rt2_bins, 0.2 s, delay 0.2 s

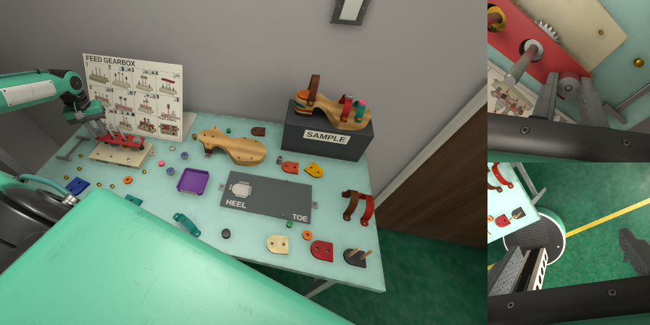R 495 -412 522, 0 0 -100, 0 -100 0, 110. L 407 785 76, 0 0 -100, -74 67 0, 24. Base. Head 27 52. Camera 121 35 660, 55 28 -79, 46 -89 0

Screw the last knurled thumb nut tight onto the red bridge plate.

0 128 128 128 128 128 128 0 128 128 128 128 128 126 222 128 128 128 128 128
